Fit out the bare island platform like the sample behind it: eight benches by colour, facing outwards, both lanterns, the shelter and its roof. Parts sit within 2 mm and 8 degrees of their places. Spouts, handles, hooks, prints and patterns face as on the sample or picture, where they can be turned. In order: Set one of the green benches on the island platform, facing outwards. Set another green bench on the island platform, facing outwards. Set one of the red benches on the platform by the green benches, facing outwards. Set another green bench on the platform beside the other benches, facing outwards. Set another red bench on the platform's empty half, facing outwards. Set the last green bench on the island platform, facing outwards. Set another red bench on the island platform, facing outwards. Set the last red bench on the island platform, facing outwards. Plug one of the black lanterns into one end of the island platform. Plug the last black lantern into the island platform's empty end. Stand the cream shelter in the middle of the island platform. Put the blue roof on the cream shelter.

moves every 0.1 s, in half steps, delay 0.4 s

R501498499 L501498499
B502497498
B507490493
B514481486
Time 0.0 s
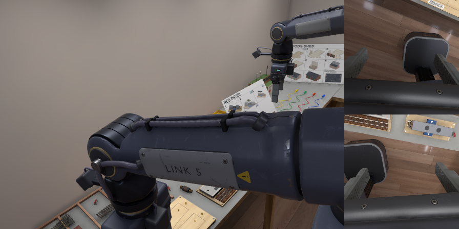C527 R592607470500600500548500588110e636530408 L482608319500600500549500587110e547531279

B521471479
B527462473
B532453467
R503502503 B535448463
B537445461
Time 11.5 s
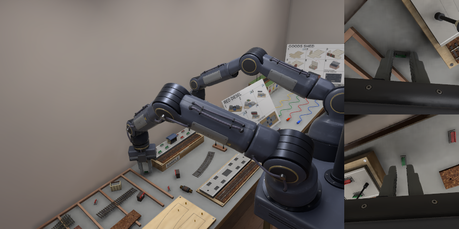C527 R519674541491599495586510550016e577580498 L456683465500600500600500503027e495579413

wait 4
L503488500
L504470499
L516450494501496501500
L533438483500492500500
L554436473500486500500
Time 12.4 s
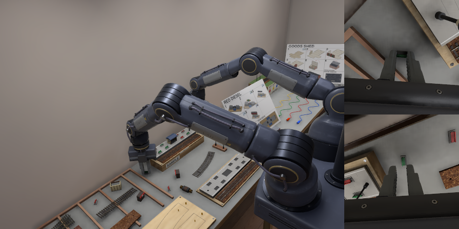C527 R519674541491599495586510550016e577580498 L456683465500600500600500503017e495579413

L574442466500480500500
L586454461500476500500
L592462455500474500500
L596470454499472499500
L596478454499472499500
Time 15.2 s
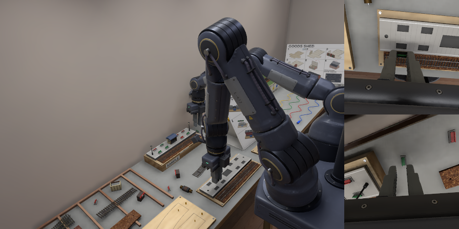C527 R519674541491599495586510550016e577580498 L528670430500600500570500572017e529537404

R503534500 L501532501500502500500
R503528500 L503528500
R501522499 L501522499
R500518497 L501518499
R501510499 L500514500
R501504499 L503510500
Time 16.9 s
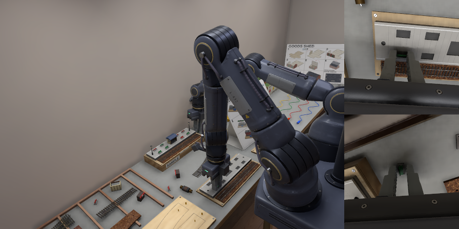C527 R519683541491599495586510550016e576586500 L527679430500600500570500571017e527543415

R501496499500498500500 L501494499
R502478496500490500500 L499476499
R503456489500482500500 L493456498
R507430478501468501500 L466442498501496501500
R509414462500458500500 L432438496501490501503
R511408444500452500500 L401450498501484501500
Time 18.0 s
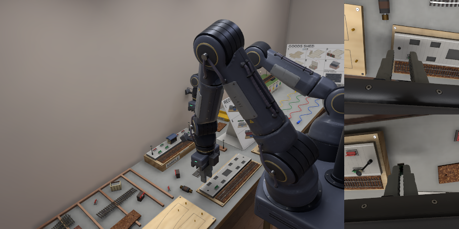C527 R520668536493599493571510570005e580571496 L518667430499600501567500574025e525538395

R514494378497444500500 L368498497503472506500
R512504376500444500500 L367502496503472506500
R512514379500444500500 L368506497500472506500
R511520380500446500500 L368508497500472506500
R512530384499448499500 L371510497501474507500
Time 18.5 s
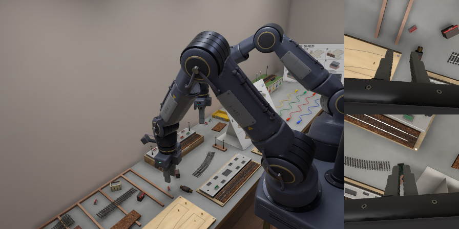C527 R523652511497600491530509595005e586554483 L485663430496600502549500587028e517543391

R512536382500446500500 L370512496503472506500
R512540387500444500500 L371516497501472507500
R513540392499446501500 L377518498501474507500
R514540404497452500500 L388522498500476506500
R513538416500458500500 L401524498500478506500
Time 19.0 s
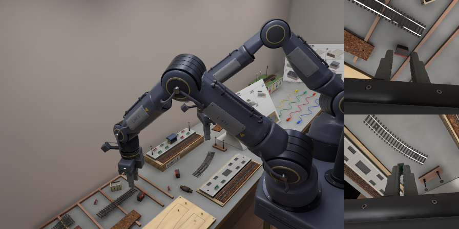C527 R525655480502600491481510598005e586550473 L450664429492600502525500597028e504556396

R510530440500470500500 L432524499500484506500
R511520458500478500500 L460520501501490504500
R508510479 L482512500500494503500
hold
hold
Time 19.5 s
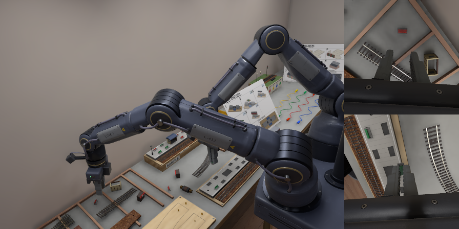C527 R528666452506599492439510578005e580553463 L418670428488599500502500600028e491580402

hold
L503496500501500501500
hold
R501498501
hold
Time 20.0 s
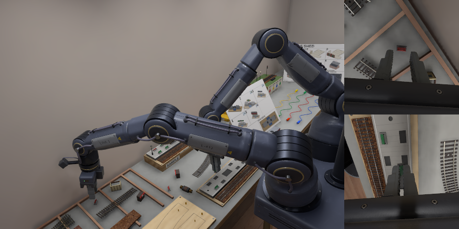C527 R529670445508599493429510570005e578554461 L410674428487599499495500600028e488589403

hold
hold
R501512501505496506500 L501512501
R500526500511494512500 L501526501
R500532500511494512500 L501534501
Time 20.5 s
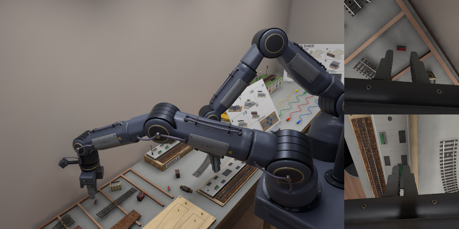C527 R529670445508599493429510570005e578554461 L410674428486599500495500600028e488589403

R501528501507496507500 L500526500
R501524501504498504500 L503522500
R503518500 L501514499
R503514500 L503510500
R503510500 L503506500
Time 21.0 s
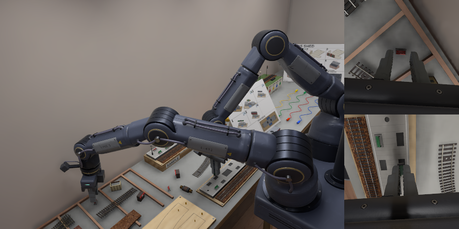C527 R529675445501600499426502568005e577555457 L410679428486599500495500600028e488592404

R503506500
hold
hold
hold
hold
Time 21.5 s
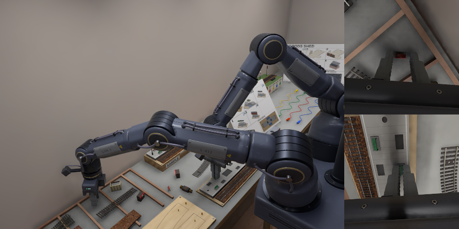C527 R529679445500600500426500567005e575557455 L410683428486599500495500600028e487595404

L504494499
hold
hold
hold
L501500501
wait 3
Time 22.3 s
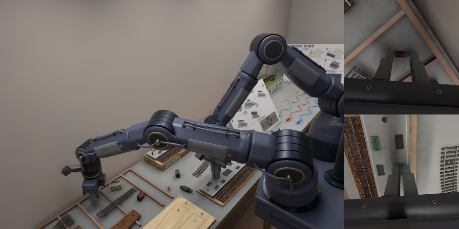C527 R529679445500600500426500567005e575557455 L410682428486599500495500600028e487595404

R503502500500500500510
R503500500500500500508 L503498500500500500486
hold
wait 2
R503496500 L504494499
R503480506e507490499 L504480499
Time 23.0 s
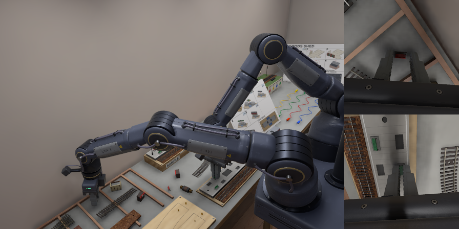C527 R529679445500600500426500567006e575557455 L410683428486599500495500600028e487595404

R502464514500502500500 L508460500
R504450540499508501500 L524442503500504500500
R506446570499514501513 L545432502500508500500
R506446594499522501500 L569436505500512500500
R506448605499528501500 L586444506500516500500e541394477
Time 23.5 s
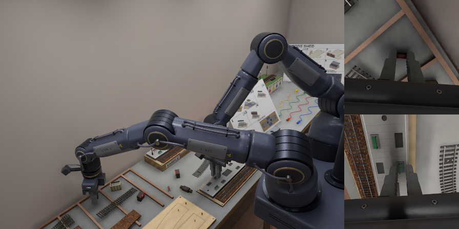C527 R529677446500600500426500568013e575557455 L410681428486599500495500600017e487594404

R503452608497534503500 L597460507500520500500e542408475
R501456609498538504500 L602468508500522500500e545418478
R501462612500538503500 L604478508499522499500e546430483
R501464615500538503500 L607482509499522499500
R502472613498538504500 L606488507499522499500
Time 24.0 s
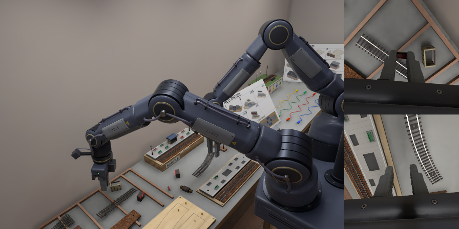C527 R529665464499600499437500578026e584549466 L423667429486599501503500600017e494571400

R504476618498538504500 L609490507500522500500
R505482619498538504500 L609494507500522500500
R505486616500538503500 L607496509499522499500
R506492618501538504500 L606500507500522497500
R508498617501538504500 L604502508500522497500
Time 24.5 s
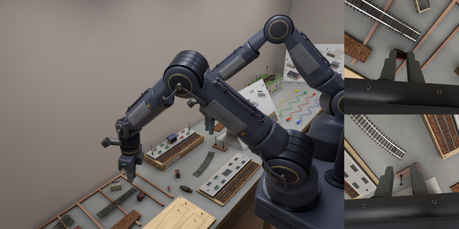C527 R529655496495600498470500595026e591547478 L451661431486599503525500597017e507552395

R511506617501538504500 L606504507500522500500
R512514618501538504500 L607504509500522500500
R515524616501538504500 L606508507500520500500
R518532613501538504500 L606510507499522499500
R523544606501538504500 L604514508499522499500
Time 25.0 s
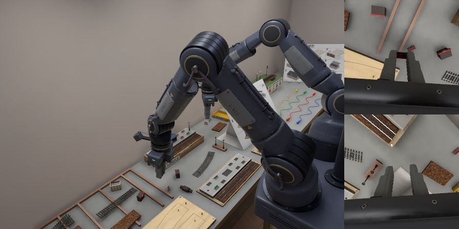C527 R530653526492600500504500600026e592552490 L479661434487599506544500590017e517542393

R526552601504538504500 L602516508500522500500
R528558585503534503500 L595520506500520500500
R525554566503530503500 L578522506500516500500
R520546546503522503500 L556524503500512500500
R514534530503516503500 L537520502501510499500
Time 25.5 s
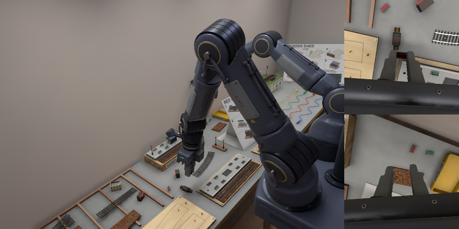C527 R535661556489599504538501593026e591565503 L506664436489599508561500580017e527537396

R509516513501508501500 L518512500
R503504503
hold
hold
hold
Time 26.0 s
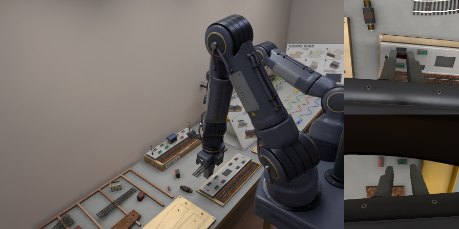C527 R540673570489599508556500583026e590578511 L521669437490599510570500571017e534536408

hold
L499500499
R502498496 L499502499
hold
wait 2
R499512499500502500500 L503512497
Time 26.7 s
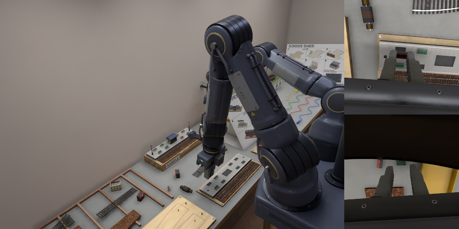C527 R540674570489599508556500583026e590578511 L521670437490599510570500572017e534537409

R497524500 L503526497
R499532501500502500500 L504532499
R500530500 L503528500
R501524499 L503522497
R501518499 L500516497
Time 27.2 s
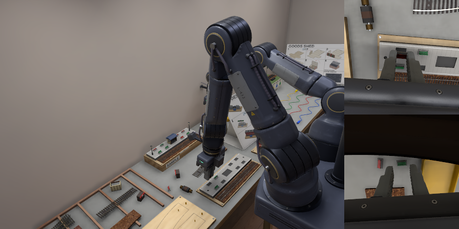C527 R539675569489599508557500582026e590579511 L521672437490599510570500572017e534537410

R501510499e492512497 L501512499
R501504499 L501510499
L501510499
R501500499
L501508499497500500500
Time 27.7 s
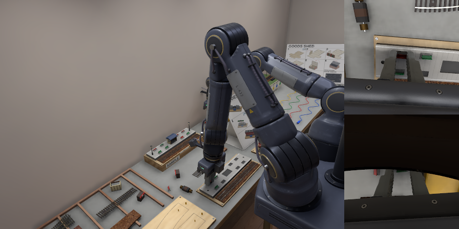C527 R539682570489599508557500582026e589583513 L521678437490599510570500572017e535542422

L501508499
hold
hold
L501506499
L501502499
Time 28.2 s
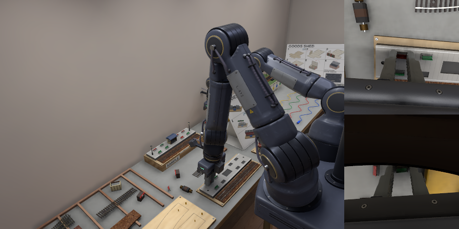C527 R539682570489599508557500582026e588584512 L521678437490599510570500572017e535543422

L500502500
hold
hold
L501502501
hold
L503502500
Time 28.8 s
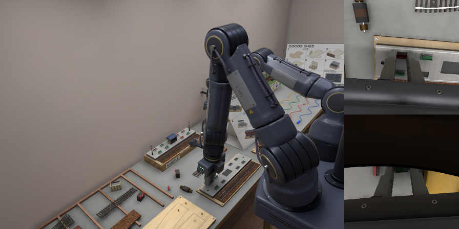C527 R539682570489599508557500582026e588584512 L521678437490599510570500572017e535543422

L504502499
L506502497
L503502495
hold
L500502494
L497502494
hold
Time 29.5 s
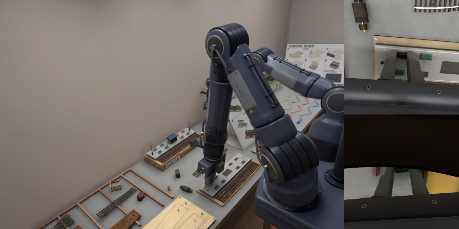C527 R539682570489599508557500582026e588584512 L521678437490599510570500572017e536543422

L497502497
L499500501
L500498503
L501500501
L503502500
